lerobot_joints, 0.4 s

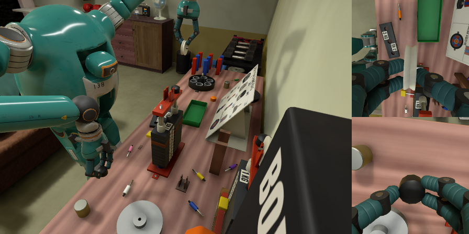R joints 70 84 -79 132 77 -71 -33, 325 -288 109, 1 -2 -100, -16 99 -2, 23, tips 0 -20 145, 12 20 146, -12 20 146. L joints 139 71 -110 102 -52 87 48, 414 214 412, -3 0 -100, 100 -1 -3, 9, tips 0 13 145, 12 -13 146, -12 -13 146. Torso joints 480. Base. Camera 675 -569 623, -28 75 -60, 93 37 4
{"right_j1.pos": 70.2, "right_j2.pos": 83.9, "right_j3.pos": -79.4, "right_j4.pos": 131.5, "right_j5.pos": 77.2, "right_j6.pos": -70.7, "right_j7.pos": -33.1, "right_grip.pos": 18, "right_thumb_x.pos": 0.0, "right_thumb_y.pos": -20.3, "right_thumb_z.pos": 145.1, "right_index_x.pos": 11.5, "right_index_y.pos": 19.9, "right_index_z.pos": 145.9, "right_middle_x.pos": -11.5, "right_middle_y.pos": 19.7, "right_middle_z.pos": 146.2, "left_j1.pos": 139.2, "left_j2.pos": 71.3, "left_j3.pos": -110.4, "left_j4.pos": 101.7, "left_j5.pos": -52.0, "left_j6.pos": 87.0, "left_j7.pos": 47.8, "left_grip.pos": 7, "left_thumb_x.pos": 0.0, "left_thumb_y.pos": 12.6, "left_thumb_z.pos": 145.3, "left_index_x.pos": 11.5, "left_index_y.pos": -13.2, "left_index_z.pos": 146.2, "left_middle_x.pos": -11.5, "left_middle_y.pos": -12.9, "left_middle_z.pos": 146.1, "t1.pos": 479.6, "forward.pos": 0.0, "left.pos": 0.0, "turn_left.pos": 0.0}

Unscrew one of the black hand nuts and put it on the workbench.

{"right_j1.pos": 61.5, "right_j2.pos": 77.0, "right_j3.pos": -81.7, "right_j4.pos": 125.8, "right_j5.pos": 65.5, "right_j6.pos": -66.7, "right_j7.pos": -12.3, "right_grip.pos": 7, "right_thumb_x.pos": 0.0, "right_thumb_y.pos": -4.7, "right_thumb_z.pos": 138.8, "right_index_x.pos": 11.5, "right_index_y.pos": 7.8, "right_index_z.pos": 142.1, "right_middle_x.pos": -11.5, "right_middle_y.pos": 8.0, "right_middle_z.pos": 142.4, "left_j1.pos": 139.2, "left_j2.pos": 71.3, "left_j3.pos": -110.4, "left_j4.pos": 101.6, "left_j5.pos": -52.0, "left_j6.pos": 87.1, "left_j7.pos": 47.7, "left_grip.pos": 0, "left_thumb_x.pos": 0.0, "left_thumb_y.pos": -2.8, "left_thumb_z.pos": 137.8, "left_index_x.pos": 11.5, "left_index_y.pos": -1.3, "left_index_z.pos": 141.6, "left_middle_x.pos": -11.5, "left_middle_y.pos": 0.0, "left_middle_z.pos": 140.4, "t1.pos": 479.7, "forward.pos": -0.1, "left.pos": 0.1, "turn_left.pos": 0.0}
